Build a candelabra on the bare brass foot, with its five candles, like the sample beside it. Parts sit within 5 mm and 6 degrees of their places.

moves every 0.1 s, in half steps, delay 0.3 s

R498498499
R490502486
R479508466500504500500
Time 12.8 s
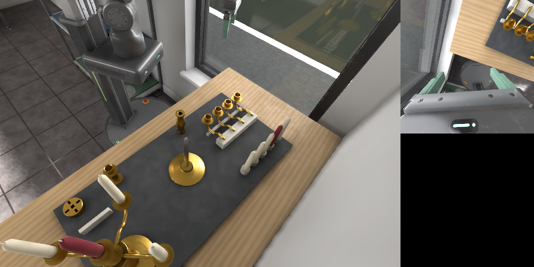C556 R536619464500600500466500406110e462506476

R466514441500508500500
R454520419500508500460
R448524410500510500460
R448524410500514500460
R450522410498516499462
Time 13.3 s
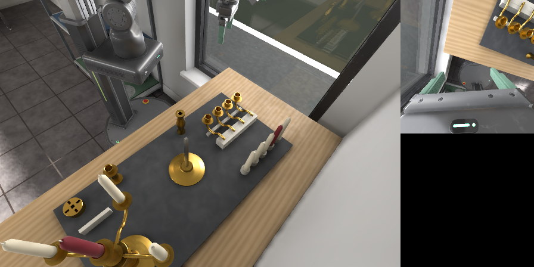C556 R531621454500600500462500407110e461506474

R449524409498516499500
R448524410499516502500
R448524410499516502500
R449522409498516499500
R450522410498516499500
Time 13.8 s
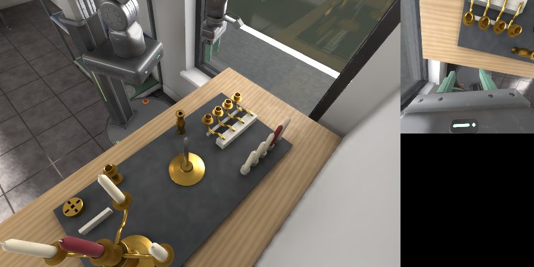C556 R517628429500600501450501414058e459506464

R449524411499516502500
R450524410499516502500
R449524409497516501500
R448524410497514501500
R450526414500512500500
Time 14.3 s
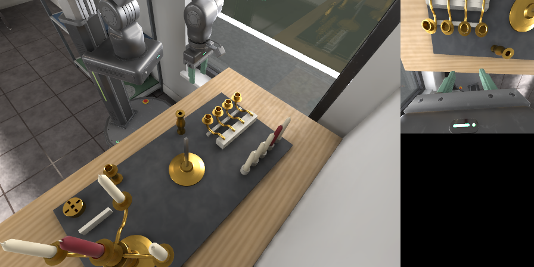C556 R503635404500600501437501422058e460508452

R453528416500510500500
R463532434497508501500
R477532462
R489524484499502502500
R498514496
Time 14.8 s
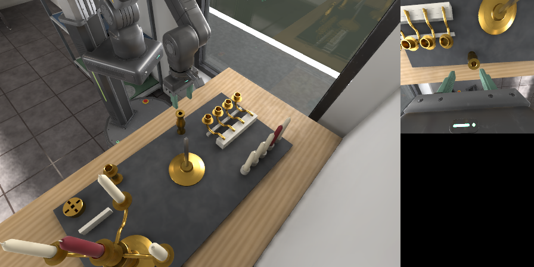C556 R489643379500600501428501430058e461514435

hold
R500500504498500499500
hold
R499498502
hold
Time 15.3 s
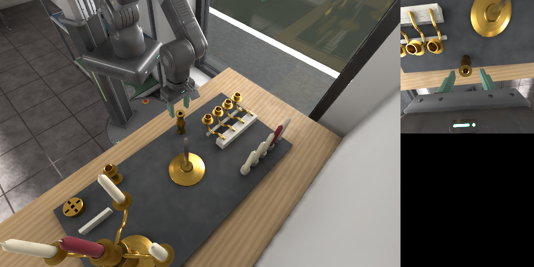C556 R487648375500600500427500432058e463517429

hold
hold
R498496503
hold
R498498503
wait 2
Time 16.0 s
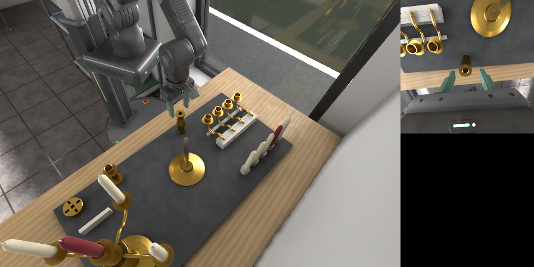C556 R487647376500600500427500432058e463517429

R503514507
R506528509
R505530508
R501524503
R499512502
hold
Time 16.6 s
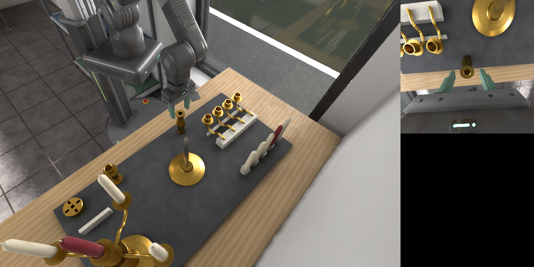C556 R488652377500600500427500432058e465519428

R498500503
R498500503500500500460
R499498502500500500460
R499498502500500500460
R499498502
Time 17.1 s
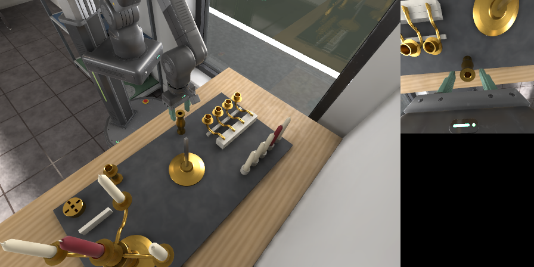C556 R488654377500600500427500432058e466520426

R499498502500500500460
R499498502500500500490
R499498502500500500490
R499498502500500500490
hold
hold
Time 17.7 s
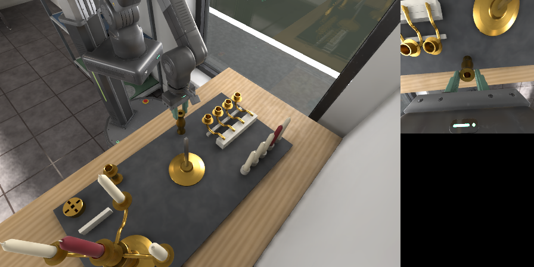C556 R488654377500600500427500432036e466520426

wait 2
R499476502
R499452502
R499430502
R500414500
R500402496
R501396491
R502394482
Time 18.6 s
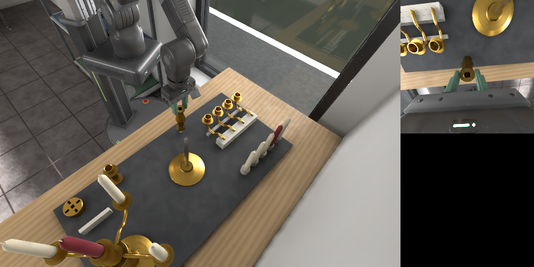C556 R488646377500600501427500432036e462516431

R503396473
R506402461
R508410446
R510424431
R513438419
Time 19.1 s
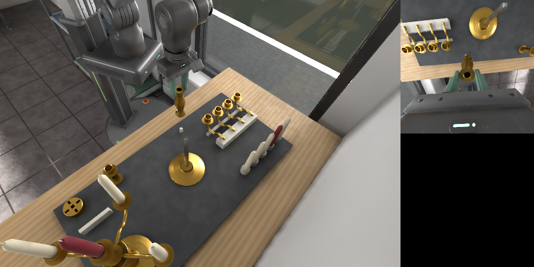C556 R489618372500600501427500432036e452509441

R514454410
R515464405
R512474409
R511484419499500497500
R509500449
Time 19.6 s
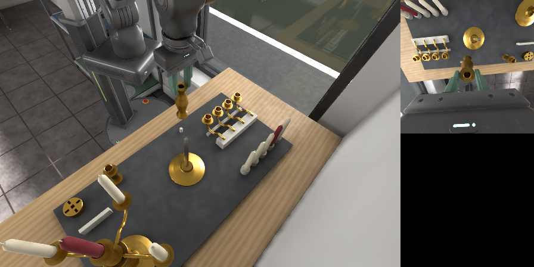C556 R492599352500600501427500431036e455513432

R502510478
R500508496
R499504502
hold
hold
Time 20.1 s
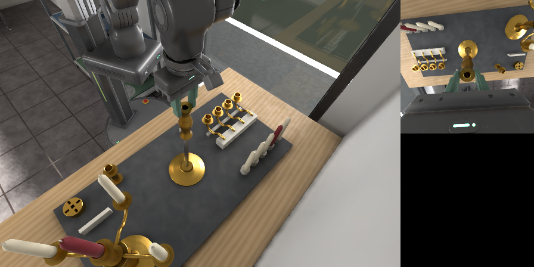C556 R495597333501600501427501432036e460522418

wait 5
R500500504499500502500
R500504504501500503500
R500506504
R499504502
R498508503
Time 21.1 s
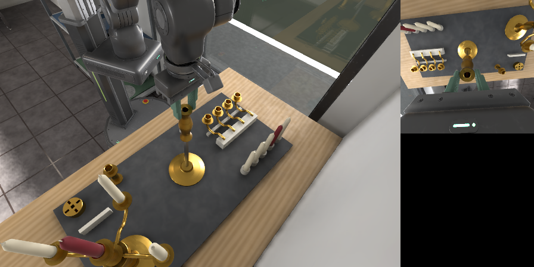C556 R495599333500600501427501432036e460523418

R498514503
R498526503
R498540503
R499556502
R499568502
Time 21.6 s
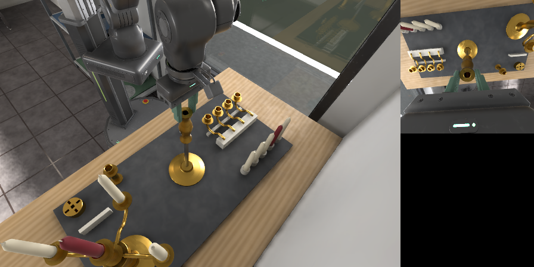C556 R495602334499600501427500432036e461523417

R498572503
R500574504
R500576504
R498576503
R499576502
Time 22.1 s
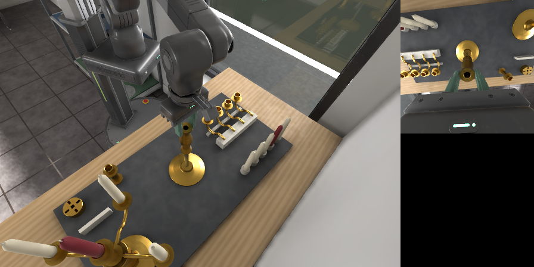C556 R495619333499600501427500432036e463527413

R499572502
R498552503
R498530503
R499514502
R499506502
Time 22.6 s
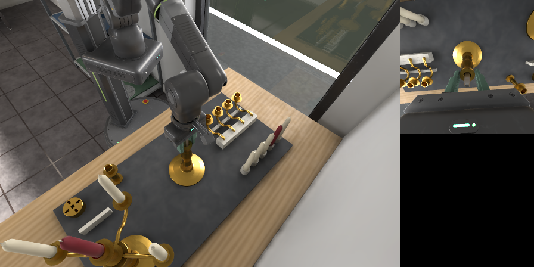C556 R495640333499600501427500432036e467535407

hold
R498498503
hold
hold
R499500502500500500522
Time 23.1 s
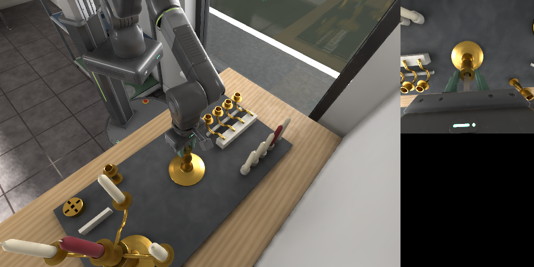C556 R495647333499600501427501432036e468537405

hold
hold
hold
hold
hold
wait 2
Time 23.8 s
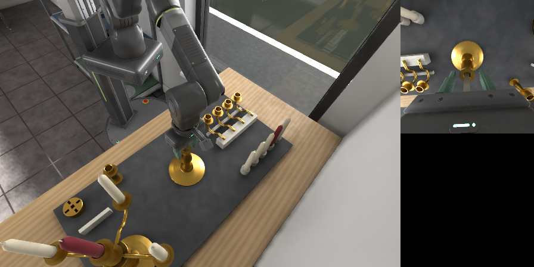C556 R495647333500600501427501432058e468537405

R498470503500500500524
R498440503
R496414502
R490400501
R477396500500498500500
R462402497
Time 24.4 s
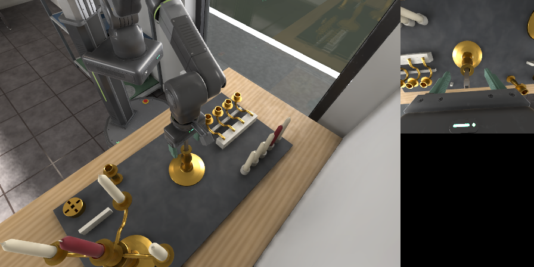C556 R495639334500600501427501432082e467534407

R435428495500496500500
R414460491
R403498489500498500500
R403528489500496500500
R406544488
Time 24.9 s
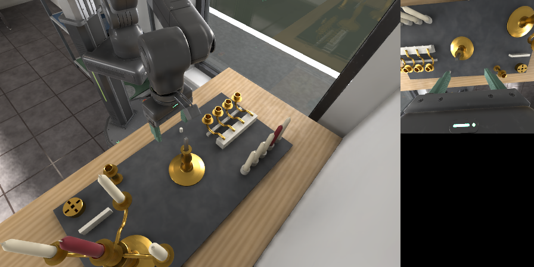C556 R486616332500600501428501430082e458524414

R408550485499498502500
R408552480499496502500
R412554475
R413554469498496499500
R415552466
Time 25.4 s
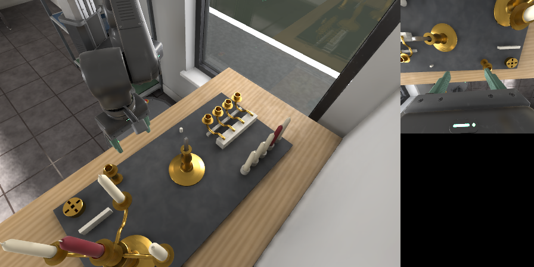C556 R457625327500600501431500428082e447524410

R417552462499498502500
R419552456499496502500
R421552453
R423552449500498500500
R426552449499498502500
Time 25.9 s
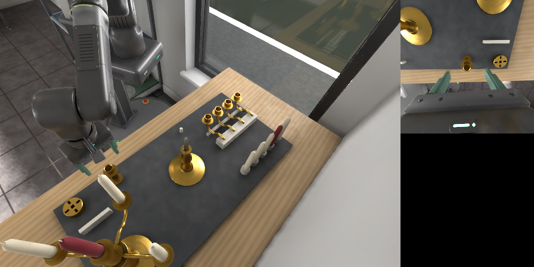C556 R435639319500600501433500426082e438532398

R426554449497498501500
R431560452498498499500
R439564457498498499500
R460562473499498502500
R480550487
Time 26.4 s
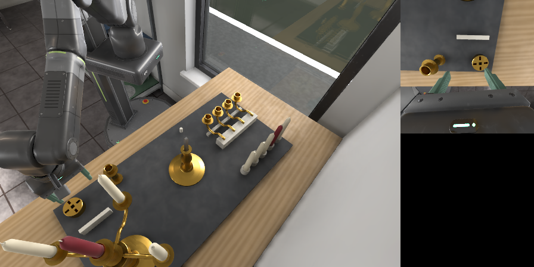C556 R412655303500600500435500424082e427549383

R495530497
R500514500
hold
R499500502
hold
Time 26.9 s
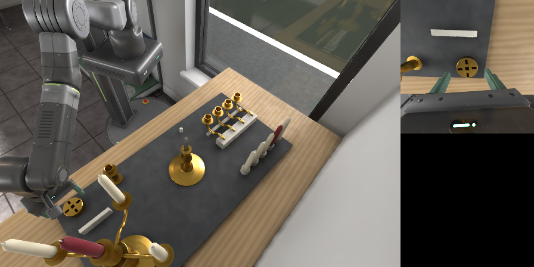C556 R404669297500600501436500423082e422563375

hold
hold
hold
R502498501
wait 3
R504520500
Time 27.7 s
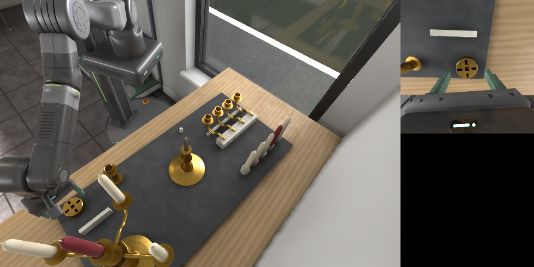C556 R404669297500600500436500423082e422564375

R504540500498498499500
R504542500
R502528501
R501516503
hold
hold
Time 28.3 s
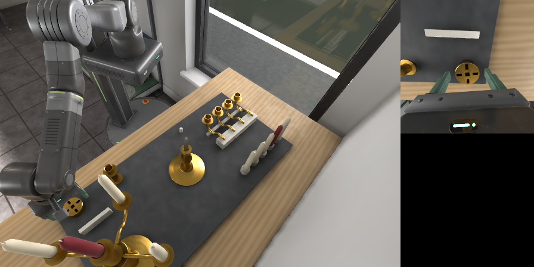C556 R405676297500600500436500423082e423568374

R499496502500500500460
R499498502500500500460
R502498501500500500460
hold
R501498503500500500460
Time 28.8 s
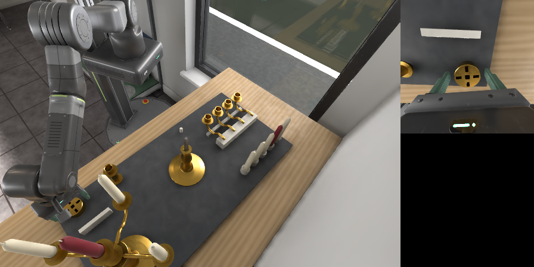C556 R405678297500600500436500423082e423569373

R499498502500500500460
R499498502500500500490
R499498502500500500490
R499498502500500500490
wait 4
R501472503
R502444504500502500500
R515416507
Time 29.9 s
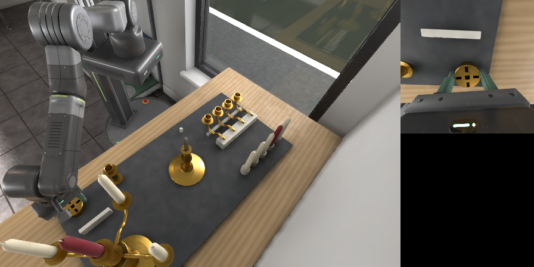C556 R405678297500600500437500423058e423569373

R528402513500502500500
R542400519500502500500
R555410525500502500500
R567422528500504500500
R574430532500504500500
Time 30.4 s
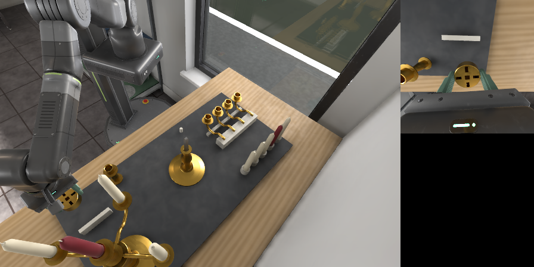C556 R409660298500600500435500424058e424558378

R580438534500504500500
R584444536501504498500
R587452538501504498500
R590456537500504500500
R592460539500504500500
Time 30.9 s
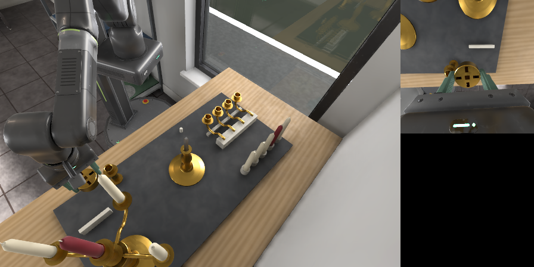C556 R427642306500600499433499426058e434541389

R592464541500504500500
R592466541500504500500
R593466540
R593468540501502498500
R593466540501504498500
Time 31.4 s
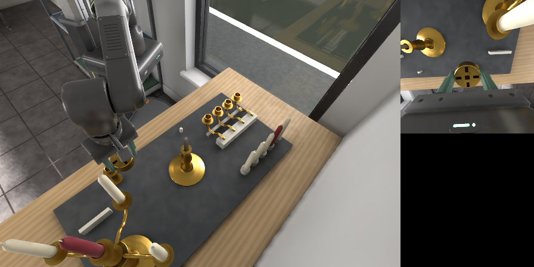C556 R452631316500600500430500429058e446532400

R592466541500504500500
R590468540
R585476537500502500500
R574488532
R546502521
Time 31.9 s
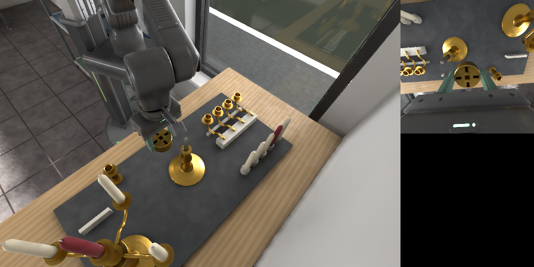C556 R481622328500600500428500431058e456527409

R517512511
R502510504
R501504503
hold
hold
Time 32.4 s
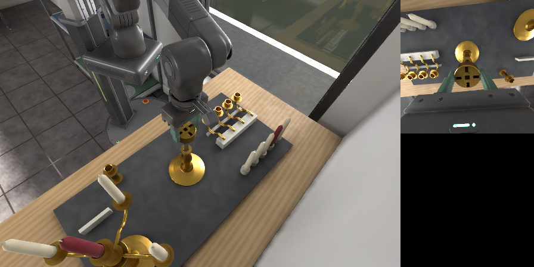C556 R495621333500600500427500432058e463527413

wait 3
R496496502
hold
hold
R498496503
hold
